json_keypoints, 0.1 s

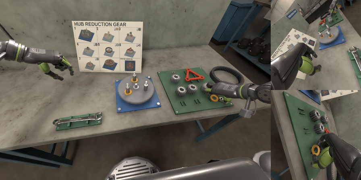R 361 -471 19, 19 -27 -94, 81 59 0, 21, tips 16 22 106, 17 71 107, 6 44 64, -10 42 58, -21 41 52. L 481 223 172, 6 -16 -98, -35 92 -17, 17, tips 15 -24 124, 15 -69 125, 6 -44 75, -10 -40 66, -22 -39 60. Base. Head -9 50. Camera 97 -13 486, 63 -10 -77, -16 -99 0
{"right": {"points": [338.0, -438.5, 132.3, 344.6, -482.9, 19.2, 377.7, -459.0, 19.1], "thumb": [16.4, 21.8, 106.4], "index": [17.1, 71.4, 107.5], "middle": [6.5, 43.9, 64.4], "ring": [-9.7, 41.7, 57.7], "little": [-21.4, 41.1, 52.4]}, "left": {"points": [473.6, 242.8, 290.6, 474.4, 240.5, 169.2, 487.3, 206.2, 175.6], "thumb": [15.0, -24.3, 124.0], "index": [15.0, -69.1, 125.1], "middle": [6.3, -43.8, 74.5], "ring": [-10.1, -40.4, 66.5], "little": [-21.6, -39.0, 59.6]}, "base": [0.0, 0.0, 0.000], "head": [-0.157, 0.874]}

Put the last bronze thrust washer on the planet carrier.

{"right": {"points": [339.4, -436.9, 167.0, 352.2, -476.8, 53.8, 373.2, -461.6, 53.8], "thumb": [16.4, 24.4, 105.4], "index": [17.7, 66.8, 106.2], "middle": [6.5, 43.9, 65.2], "ring": [-9.9, 41.0, 58.0], "little": [-20.6, 40.6, 52.6]}, "left": {"points": [473.6, 242.9, 290.6, 474.4, 240.6, 169.1, 487.4, 206.1, 175.6], "thumb": [15.2, -24.0, 124.0], "index": [15.4, -69.3, 124.9], "middle": [6.2, -43.9, 74.1], "little": [-20.8, -38.8, 59.4]}, "base": [-0.1, 0.1, 0.000]}
